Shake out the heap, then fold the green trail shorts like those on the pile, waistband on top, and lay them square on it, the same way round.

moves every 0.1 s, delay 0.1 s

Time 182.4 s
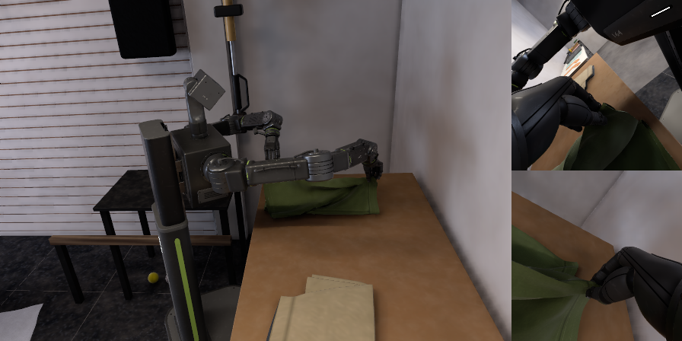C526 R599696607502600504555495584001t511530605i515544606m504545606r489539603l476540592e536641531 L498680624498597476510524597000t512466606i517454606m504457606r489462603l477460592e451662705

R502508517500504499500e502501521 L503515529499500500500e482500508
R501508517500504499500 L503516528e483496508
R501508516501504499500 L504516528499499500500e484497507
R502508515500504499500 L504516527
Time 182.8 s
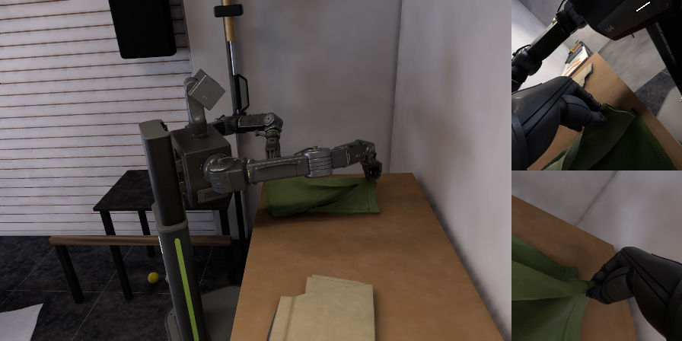C526 R599699613503600504559495581001t511530605i515544606m504545606r489539603l476540592e536642537 L499686634498597474509526596000t512466606i517454606m504457606r489462603l477460592e444663707

R502508515500504500500 L504516527499498500500
R502508515500504500500 L503517527
R501509515500504500500 L503517526499498500500
R501509515500504499500 L503517525e490500503
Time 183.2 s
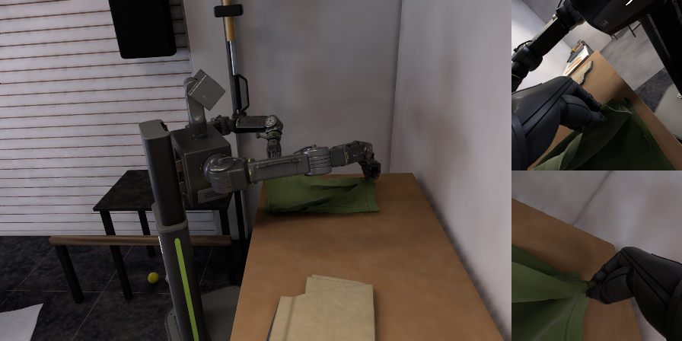C526 R600702618503600504562495578001t511530605i515544605m504545606r489539603l476540592e536643544 L500692643498596473508528596000t512466606i517454606m504457606r489462603l477460592e439663709

R501509514500504499500 L503517524499499500500e493495503
R501509513 L503517523499499500500
R501508512501503500500 L502516522
R501508511501503500500 L502516521500499500500
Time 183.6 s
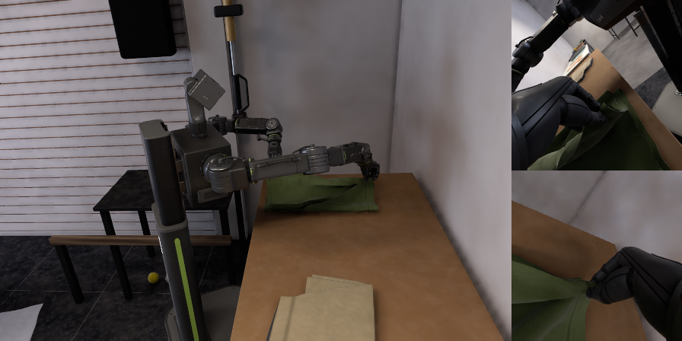C526 R601706624503600503566495575001t511530605i515544605m504545606r489539603l476540592e536646550 L501698652498596471506529595000t512466606i517454606m504457606r489462603l477460592e435663710

R500508511500504500500 L502516520500499500500
R500508510500503499500 L502515518499498500500
R501508509500503499500 L502514517
R501507509500503499500 L502513516
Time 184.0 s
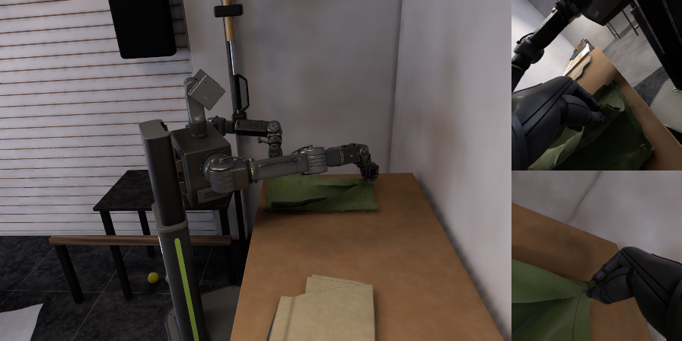C526 R601709628503600503569495573001t511530605i515544605m504545606r489539603l476540592e535648555 L501704659499595470505530595000t512466606i517454606m504457606r489462603l477460592e434664710

R500507507 L502512514500499500500e503501499
R499504505500502500500 L501509509e502498500
hold
hold
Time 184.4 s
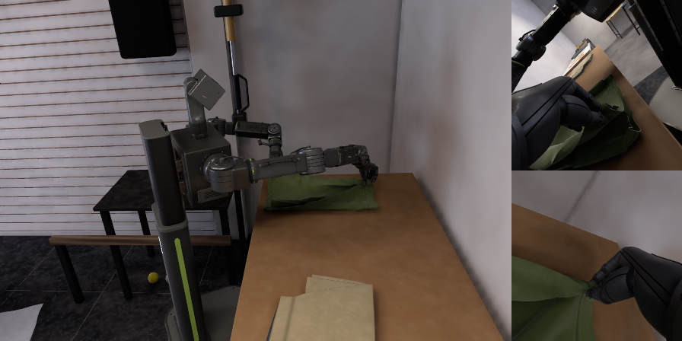C526 R602711631504600503571495571001t511530605i515544605m504545606r489539603l476540592e533651560 L502708665499595469504531595000t512466606i517454606m504457606r489462603l477460592e433665709

L499498499
hold
hold
hold
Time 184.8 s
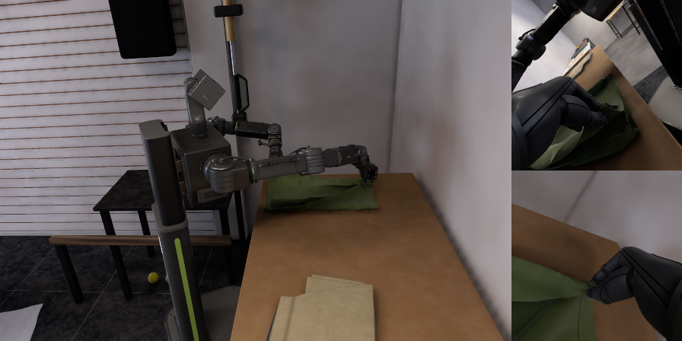C526 R602712631504600503571495570001t511530605i515544605m504545606r489539603l476540592e533651560 L502708665499595469503531595000t512466606i517454606m504457606r489462603l477460592e433665710

R499499498 L500499498
R499499497 L500499497
hold
hold
hold
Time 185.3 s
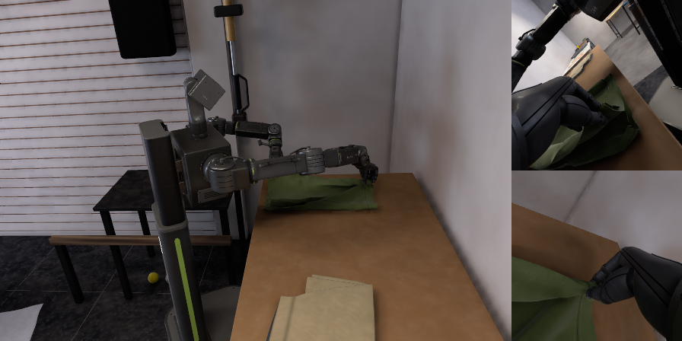C526 R602712631504600503571495570001t511530605i515544605m504545606r489539603l476540592e533651560 L502708665499595469503531595000t512466606i517454606m504457606r489462603l477460592e434665710

R497498493500499500500 L499498497499499500500
R496497488500498500500 L498497495498499500500
R496496483 L497497493497498500500
R496495482500498501500 L497497492497498500500
R496496483500497501500 L497497493496497500500
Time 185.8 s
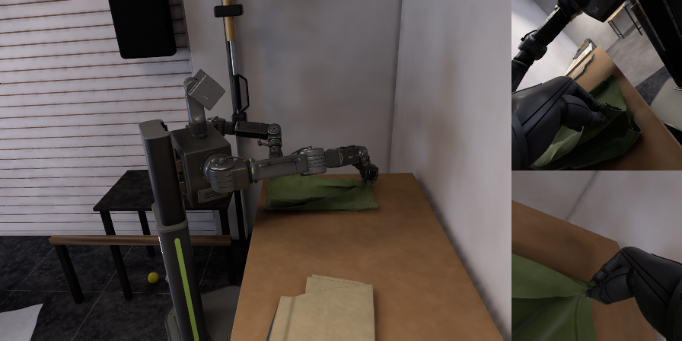C526 R601711628504600503570495571001t511530605i515544605m504545606r489539603l476540592e535650556 L502708663499594467502533594000t512466606i517454606m504457606r489462603l477460592e433665710

R495497485500497501500 L498498493496497500500
R495497487500497501500 L498498495496497500500
R496497488500497501500 L498499495496497501500
R497498491499497500500e500499494 L498499497495497501500
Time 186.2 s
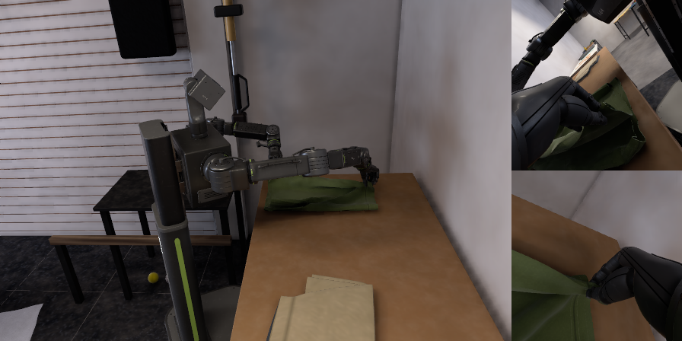C526 R600710623503600503568496574001t511530605i515544605m504545606r489539603l476540592e536648550 L501707661501593463499537593000t512466606i517454606m504457606r489462603l477460592e431665710

R498499494499497500500e500501498 L498500498495496500500
R498500498499497501500e500503503 L498501500494496500500
R498502502e500505508 L498503502494496500500
R499505507499499501500 L499507504493496500500
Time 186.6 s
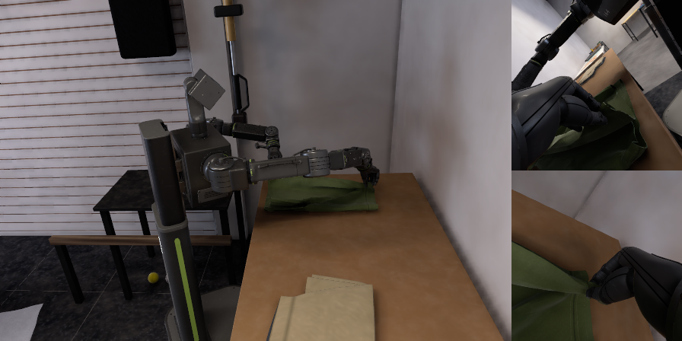C526 R600710621502600502565497576001t511530605i515544605m504545606r489539603l476540592e536648548 L501707660502591458495542590000t512466606i517454606m504457606r489462603l477460592e430666710

R500509511499500501500 L500510506493496499500
R500511512499500501500 L500513507493497499500
R500512511499500501500 L500514506493497499500
R500511507 L499513503494497500500
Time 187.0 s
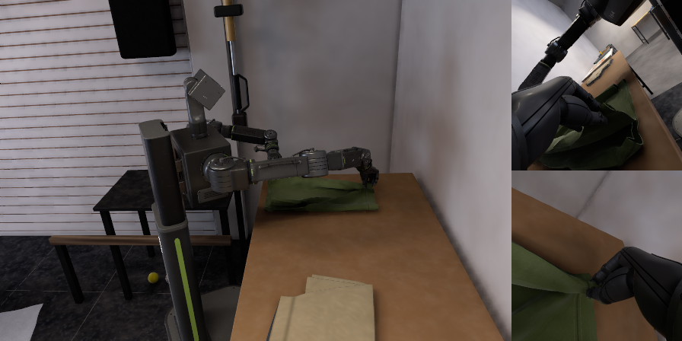C526 R600713624501600501564499577001t511530605i515544605m504545606r489539603l476540592e535651553 L501710662505587450492550586000t512466606i517454606m504457606r489462603l477460592e428668709

R499510503 L499512501495497500500
R498509500 L498511499495497500500
R498509498 L499511497496498499500
R499509497 L498511496496498499500
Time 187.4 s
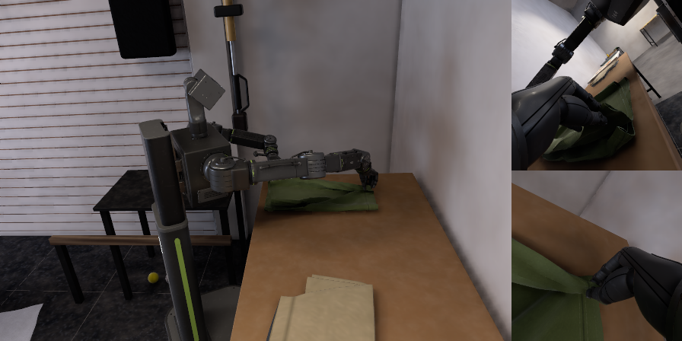C526 R600717626500600500564500577001t511530605i515544605m504545606r489539603l476540592e534654557 L501715663507583444489556582000t512466606i517454606m504457606r489462603l477460592e427671709

R499508497 L499510495496499499500
R498508496 L498509495496499500500
R498507496 L498508494497499500500
R498505496
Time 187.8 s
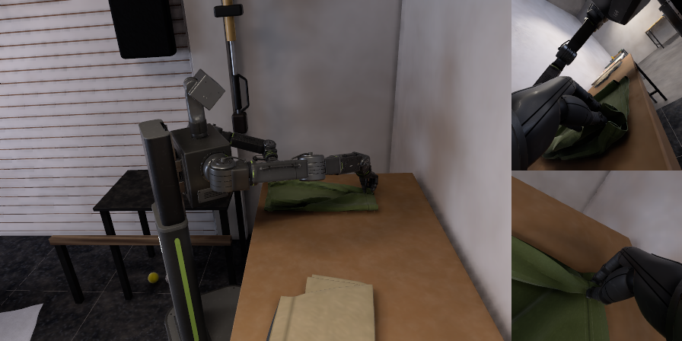C526 R600720626500600500564500577001t511530605i515544605m504545606r489539603l476540592e534656557 L501718662509580440488560579000t512466606i517454606m504457606r489462603l477460592e427674708

hold
hold
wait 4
R499499499 L500499500
R499498500t503523491i501489496m499494497r500501500l500501500 Lt503475490i499515494m500508496r500499499l500499500
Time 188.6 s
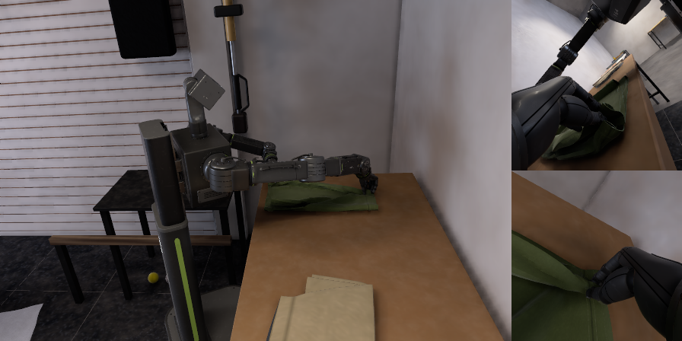C526 R600721625500600500564500577001t511530605i515544605m504545606r489539603l476540592e534657557 L501720661509579439488561578000t512466606i517454606m504457606r489462603l477460592e427675708

R500498501t502509496i502499498m499501498r500507500l499507501 L500498501t501490496i500506497m499501498r500494500l500494500
R500498501t501504498i502502499m499501499r500506499l500507500 L500498502t501496498i501504499m499501499r500495500l501496500
R500498501t501496499i501508500m500507500r500511500l500513500 L500497502t501504499i502497499m500495499r500490501l499491501
R499498501t501499500i501504500m500503500r500506500l501505500 L500498502t501500498i501501498m500499499r500497500l500497500
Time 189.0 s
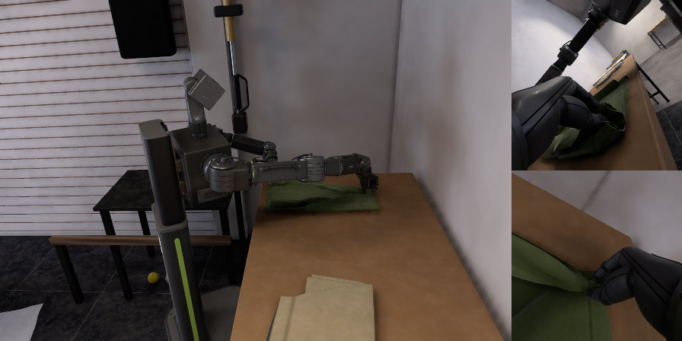C526 R600721626500600500564500577004t512530605i517547605m503547605r489544602l476546592e534657558 L501719662509579439488561578000t512467606i517454606m503456606r489457602l477456592e427675708

R499498501500500500500t501493500i501509500m500509500r500509500l500506500 L500498502t501505498i501494498m501493499r501493500l500494500
R499498501t500489500i500510500m500512500r500511500l500509500 L500498502t500510499i501490499m500490500r501490499l500491499
Rt500488500i500512500m500512500r500512500l500511500 Lt500516500i500485501m500485501r500485500l500486500
R499498499r500509500l500509500 Li500487501m500488501l499487500
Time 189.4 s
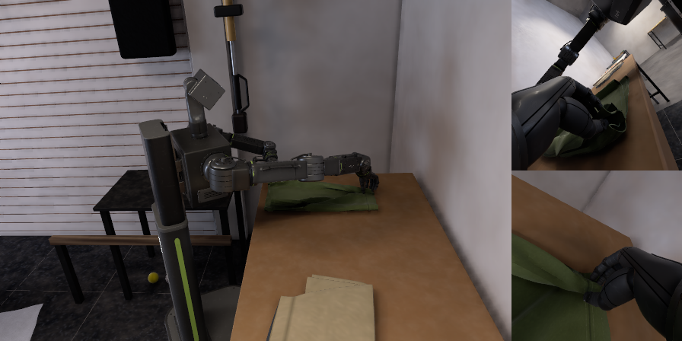C526 R601720627500600500564500577024t513522605i518558605m503558605r489557602l476557592e533657559 L501719663509579439488561578015t513474604i518447604m503447605r490447602l477447592e427674708

Rl501506499 Lm500493500r500492500l500491500
Ri500501500 Li500497500
hold
R499497499t500499500i500501500m500501500r500501500l500502500 L499498500t500501500i500499500m500499500r500499500l501498500
R499489500t500499500 L500491505502499500500m500499500
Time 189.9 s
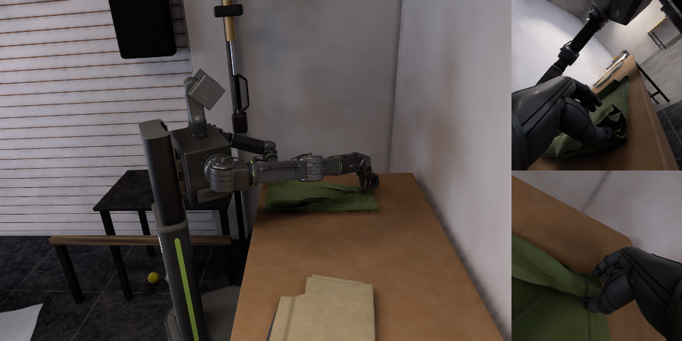C526 R601720627500600500564500577035t513516605i518563605m503563605r489564602l477565591e533657559 L501719663509579439488561578035t513484604i518437605m503437605r490436602l476435592e427674708

R499478502t500498500i500502500m500502500r500502500l500502500 L500482511504498500500t500502500i500498500m500498500r500498500l500498500
R498470503 L501476515506498501500
R497467502t500498500r500502500l500502500 L501473516507497501500t500502500m500498500r500498500l500498500
R497468501m500501500l500501500 L501472511508497501500e496481506
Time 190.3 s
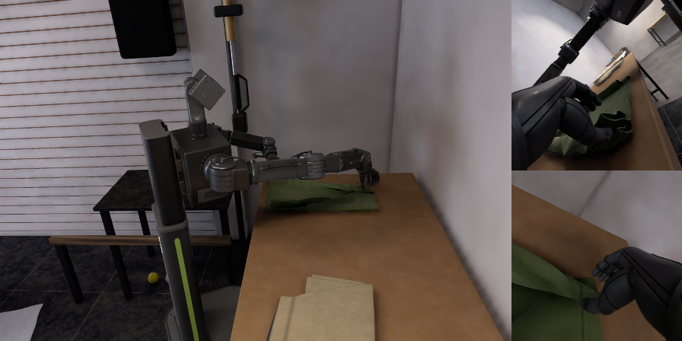C526 R601715627500600500564500577038t513514605i518565605m503565605r489565602l477567591e534654559 L501715666510581443486558580038t513486604i518435605m503435605r490435602l477433592e426671709

R496469499i500501500l500501500e501480497 L500473505508497501500i500499500e497487504
R495470497t500499500 L501473500507497502500e496484504
R493470495500501500500t500499500m500501500r500501500 L501472498507497502500t500501500m500499500r500499500
R491470492 L503471498507496502500
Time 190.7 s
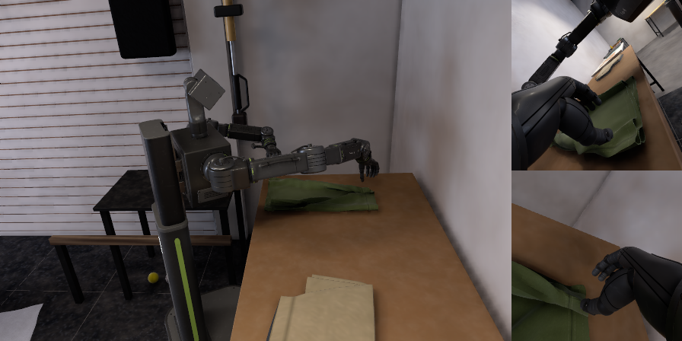C526 R600704628500600500564500577040t512513605i518566605m503566605r489566602l477568591e534647556 L501706669510586450482551584040t512487604i518434605m503434605r490434602l477432592e423666710

R489469490t500499500i500501500l500501500 L504471497507496502500t500501500i500499500m500499500r500499500l500499500
R488468487 L506470496507496502500
R486468484500500501500t500499500m500501500r500501500l500501500 L507470496508496502500t500501500m500499500r500499500l500499500
R484468481 L508470496508496502500
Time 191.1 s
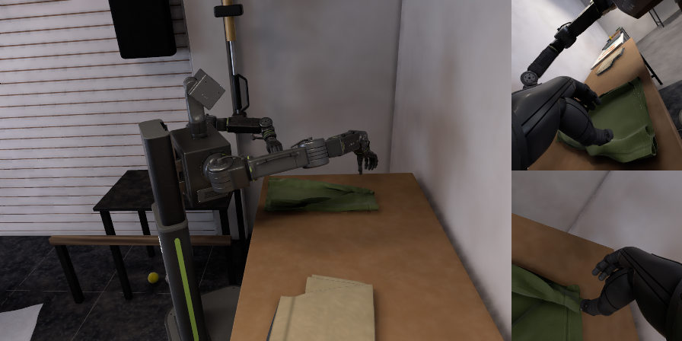C526 R597694625501600500565499576042t512512605i518567605m503567605r489567602l477569591e535638550 L503696669509590458477543587042t512488604i518433605m503433605r490433602l477431592e423661711

R481469478t500499500i500501500l500501500e495474471 L509471495508496503500t500502500i500499500m500499500r500499500l500499500
R479469474500501501500 L511471495508495503500
R476470471t500499500m500501500r500501500l500501500 L513471494508495502500i500499500m500499500r500499500l500499500e517488499
R474471468 L515472493508495502500e520488498
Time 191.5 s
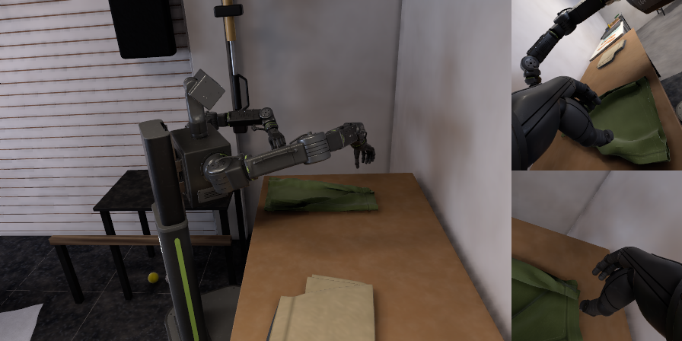C526 R592683618500600500565500576043t512511605i518567605m503568605r489568602l477570592e534629539 L506686669508594468471533590044t512489604i518433605m503432605r489432602l477430592e425658712

R473473465t500499500i499501500r500501500l500501500 L516473493508496502500i499499500m500499500r500499500l500499500e523487497
R471476462 L518475492508496502500e524489496
R470477460t500499500i500501500m500501500r500501500l500501500 L519476492508496502500t500501500i500499500m500499500r500499500e526486495
R468479457i500501500 L520477492508496502500e525487494
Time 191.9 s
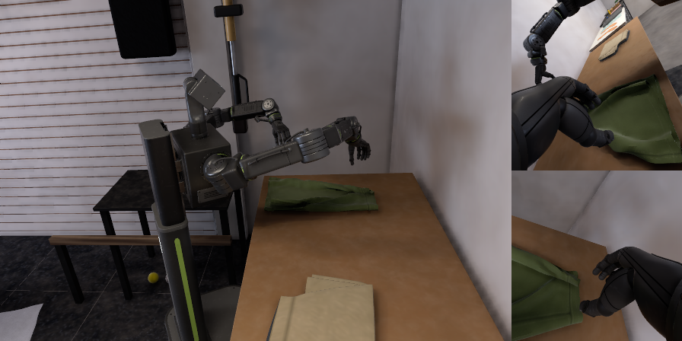C526 R584674606500600500566500575045t512510605i517568605m503568605r489569602l477571592e530621524 L512677667506597477465524591045t512490604i517432605m503431605r489431602l477429592e432653711

R467481455500501501500t500499500i500501500 L520478492508496502500i500499500r500499500
R466484454 L520480491507496502500e526484491
R466486454t500499500i500501500m500501500r500501500l500501500 L521482491507496501500t500501500i500499500m500499500r500499500l500499500e524480491
R466488454 L521484491507496501500e523477490
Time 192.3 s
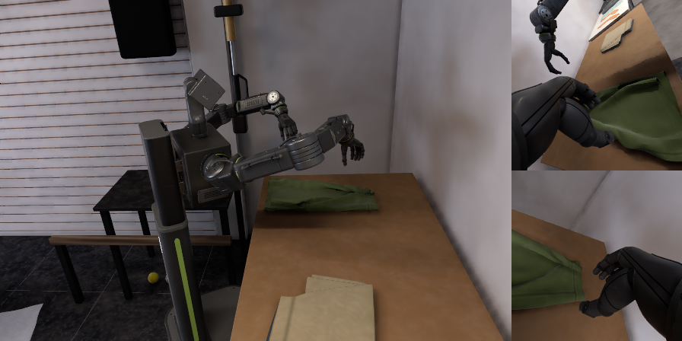C526 R573667591500600501567499575047t512510605i517569605m503569605r489570602l477572592e523619507 L519670665504599486461514591047t512490604i518431605m503431605r489430602l477429592e441648709

R466490454499500501500t500499500i500501500 L521485491507496501500i500499500e522476489
R467493454 L520487491506497501500e521476488
R468494455m500501500r500501500 L520489491506497501500t500501500e520476487
R469496457 L519490492506497501500e521479486
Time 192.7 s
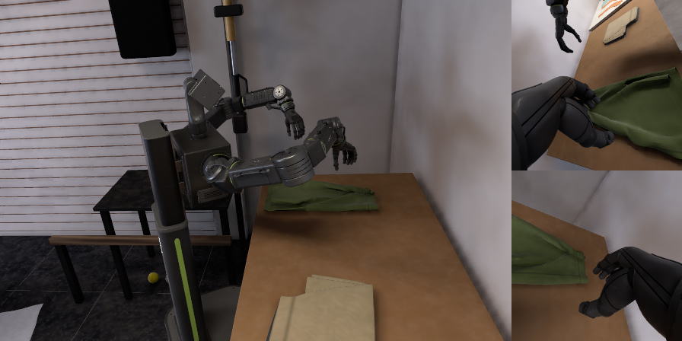C526 R563664575501600501567499574049t512509605i517570605m503570605r489570602l476573592e514623490 L527665663502600494456506590048t512491604i518430605m503430605r489430602l477428592e449640706

R471497460 L518491492505497501500e519481486
R480499472 L512494495
hold
hold
